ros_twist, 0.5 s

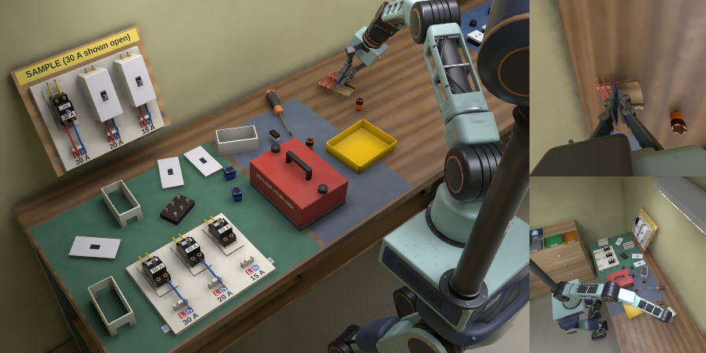R 694 -313 844, 41 10 -91, -88 -23 -42, 3. Base. Camera -326 814 1920, 55 -44 -71, -62 -79 1

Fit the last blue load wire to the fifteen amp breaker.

twist: {linear: {x: -0.021, y: 0.038, z: 0.176}, angular: {x: 0.00, y: 0.02, z: 0.08}}
gripper: {position: 0.000}
cmd_vel: {linear: {x: 0.000, y: 0.000}, angular: {z: 0.000}}
